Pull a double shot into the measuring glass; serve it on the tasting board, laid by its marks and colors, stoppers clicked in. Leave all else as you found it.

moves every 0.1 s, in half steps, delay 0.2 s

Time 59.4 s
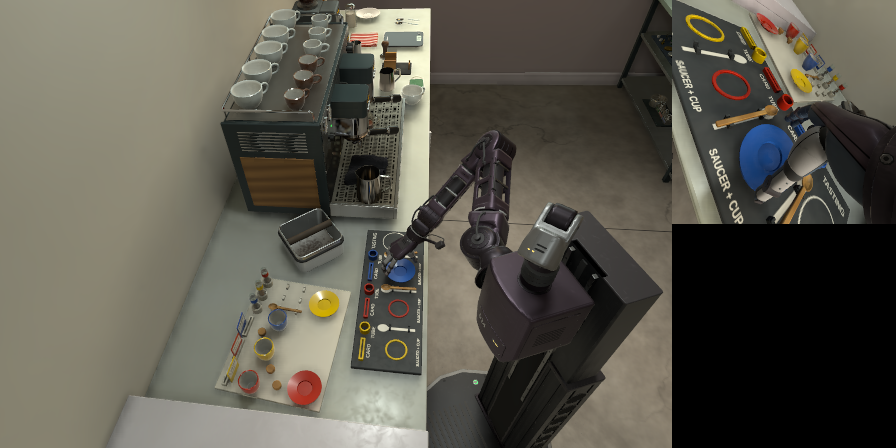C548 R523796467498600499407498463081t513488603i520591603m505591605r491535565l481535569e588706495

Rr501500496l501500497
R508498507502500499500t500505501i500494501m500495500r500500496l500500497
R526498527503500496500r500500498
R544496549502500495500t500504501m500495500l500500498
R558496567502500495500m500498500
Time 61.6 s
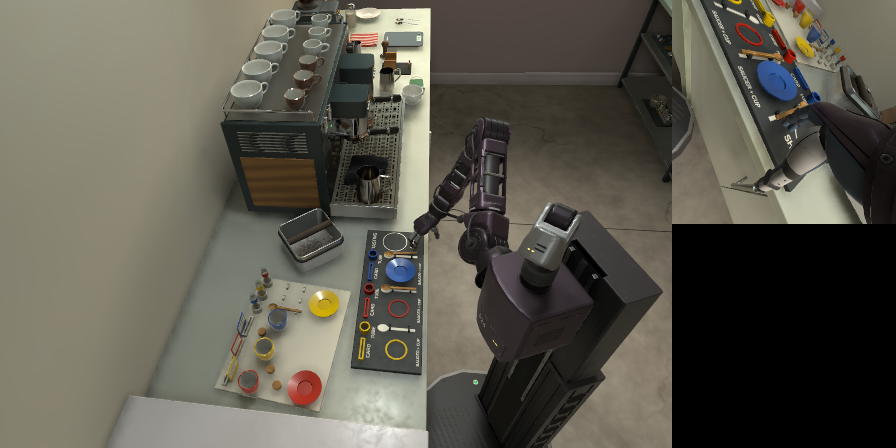C548 R546800493507600502408507463077t513495605i519584605m505584605r492534556l482533550e582692492

R498500492
R498500492
hold
R499498494
R499498494
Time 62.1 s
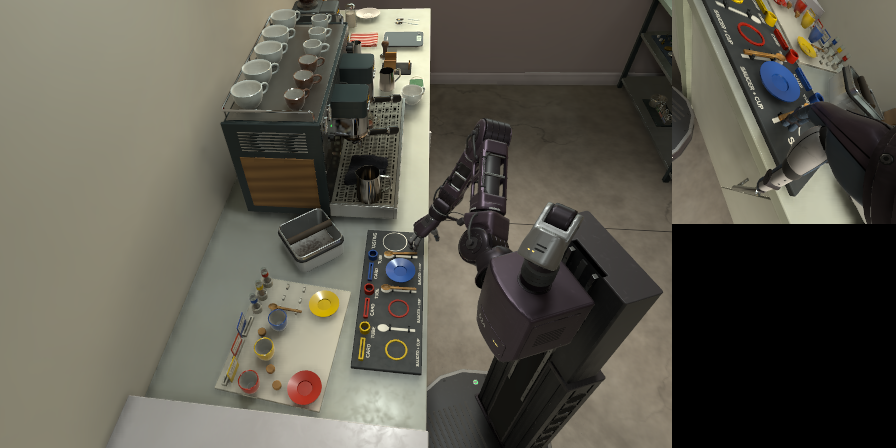C548 R546800492507600502407507463077t513495605i519584605m505584605r492534556l482533550e582692492

R497500495
R498500496
hold
hold
hold
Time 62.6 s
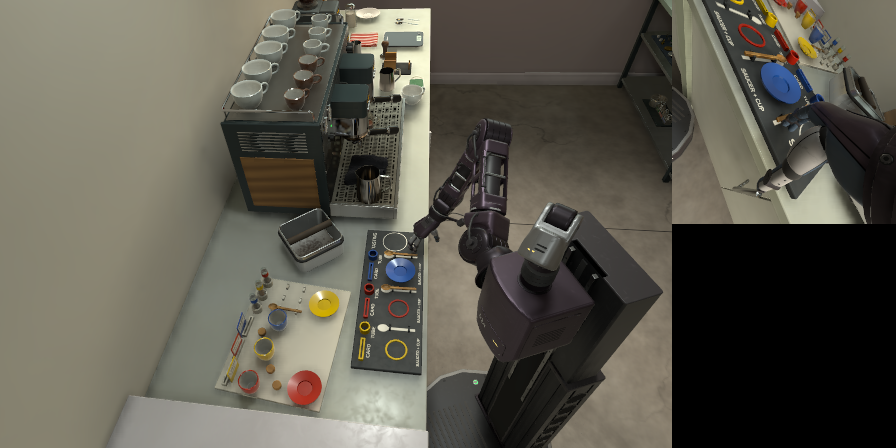C548 R546800491507600502408507463077t513495605i519584605m505584605r492534556l482533550e583692492

R495472496
R486444491
R458442472
R426456455
R407474445498500501500
R402488443499500503500
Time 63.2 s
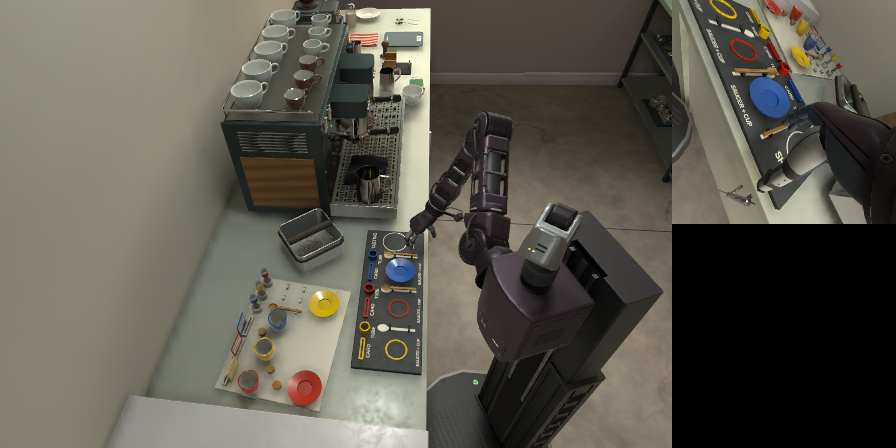C548 R538790486507600503407507463077t513495605i519584605m505584605r492534556l482533550e579683488

R399496443
R401498442499500503500
R400498440
R398498441499500503500
R398498441
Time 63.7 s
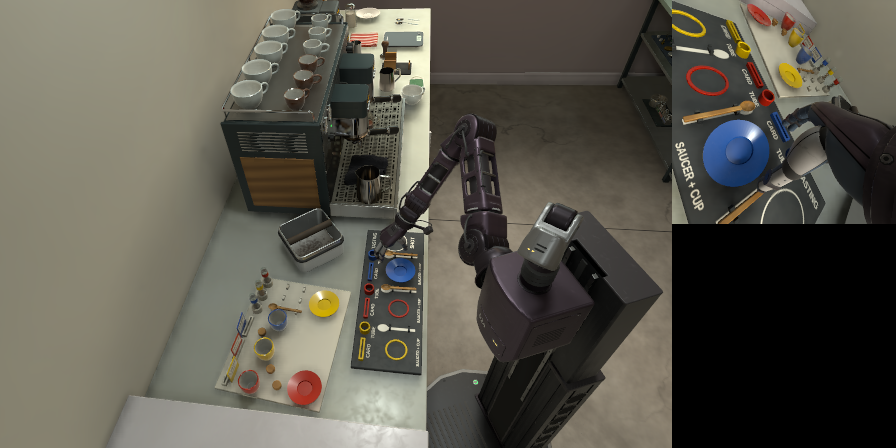C548 R512788471506600502407506463077t513495605i519584605m505584605r492534556l482533550e568690493

R401498442500500504500e441564518
R400498440e443576517
R398496441500500504500
R401498442
R399498443499500503500
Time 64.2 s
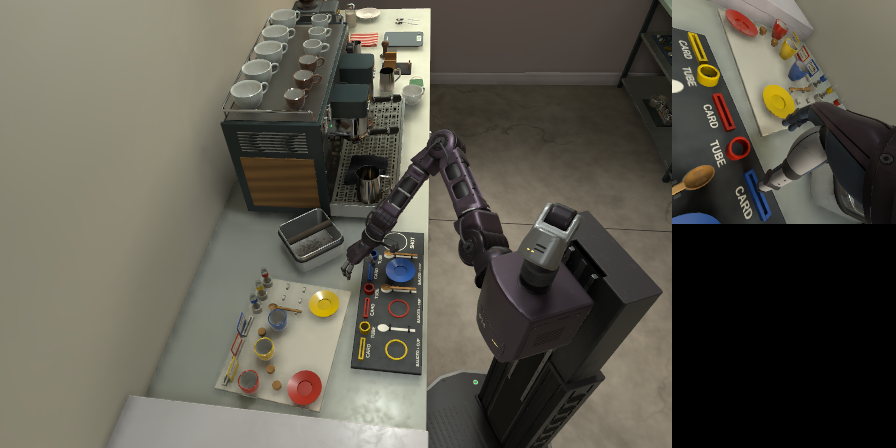C548 R485788456504600501407504463077t513495605i519584605m505584605r492534556l482533550e551707497

R399498443
R401498442500500504500
R401498442
R401498442
R401498442500500504500e419564432
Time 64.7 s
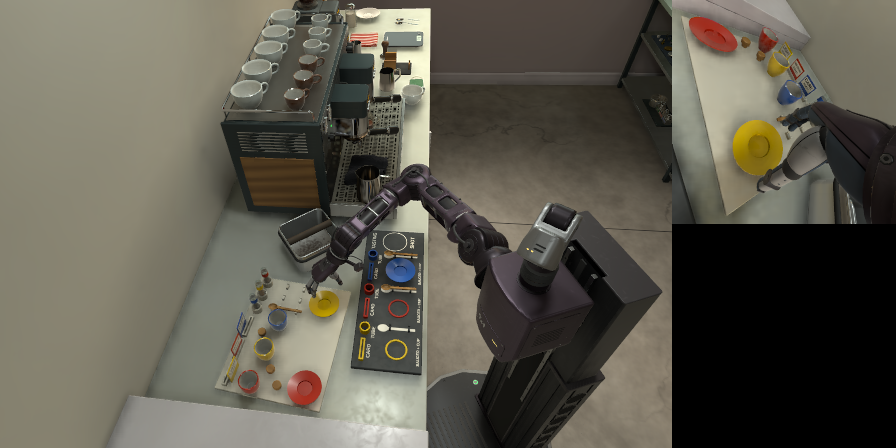C548 R459788441503600500407503463077t513495605i519584605m505584605r492534556l482533550e532735490

R401500442
R408500447
R420500452
R434498460
R446498470500500504500
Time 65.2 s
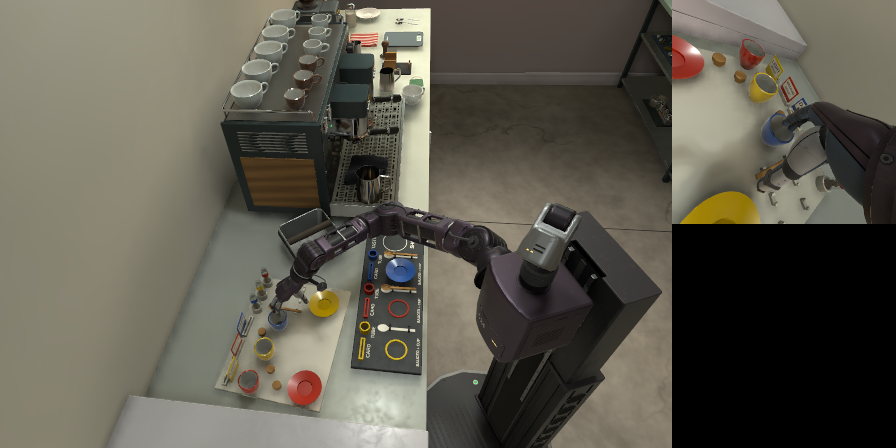C548 R434787426502600500407502462077t513495605i519584605m505584605r492534556l482533550e512748470

R468498483
hold
hold
R503500501
hold
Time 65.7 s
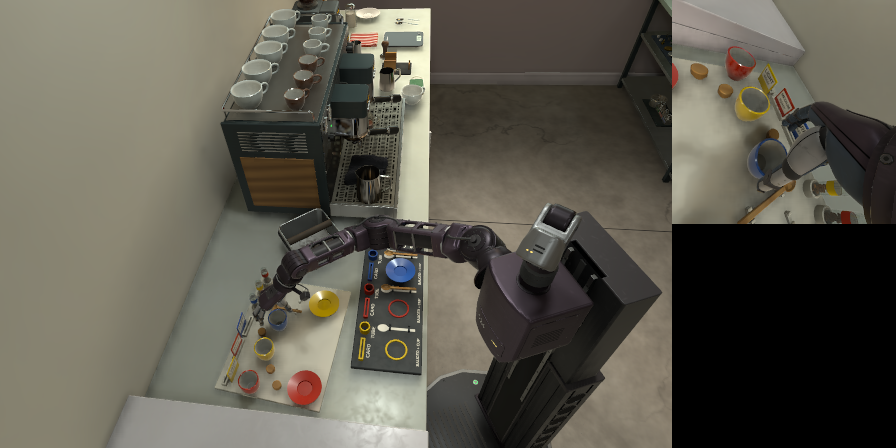C548 R426787422501600500407500462077t513495605i519584605m505584605r492534556l482533550e506748463

hold
hold
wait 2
R504496500
hold
hold
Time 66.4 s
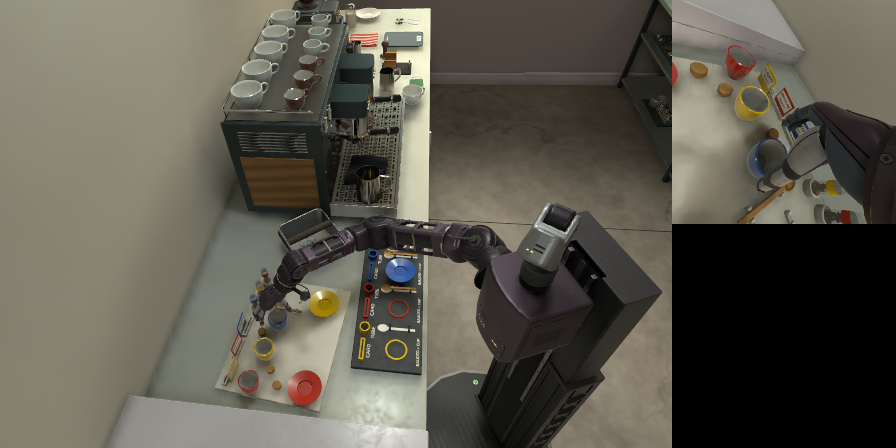C548 R427787422500600500407500462077t513495605i519584605m505584605r492534556l482533550e506748463

hold
R503514505t500505500i500494500m500495500
R501528511
R502532508m500495500
R504528503t500501500m500499500
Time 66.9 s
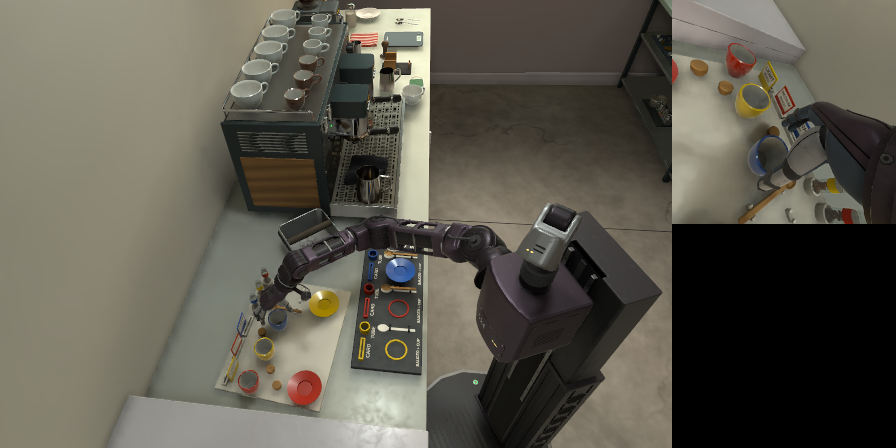C548 R427790423500600500407500462069t513498605i519579605m505581605r492534556l482533550e507749463

R502520499501502502500t500506501i500496501m500496500r500500499l500500499
R502512499t500500499i501500500m500499500r500501500l500501500
Rt500504500i500498500m500498500r500500499l500500499
R502500499t500508500i500496500m500496500r500500498l500500498
Rt500499500i500501500m500501500r500500501l500499500
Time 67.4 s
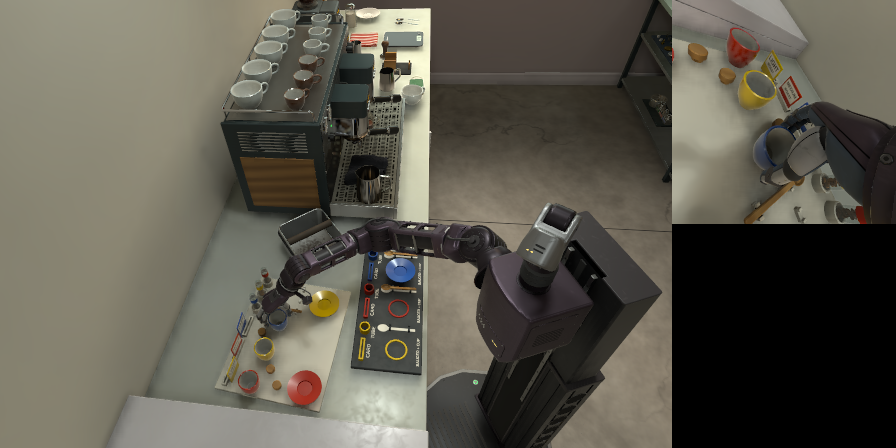C548 R427795424500600500407500463062t513502605i520576605m505577605r492534555l482533550e508751463

Rm500501500r500500501l500500501
hold
hold
Rt500511500i500489500m500488500
Rt500505500i500498500m500498500
Ri500497500m500497500
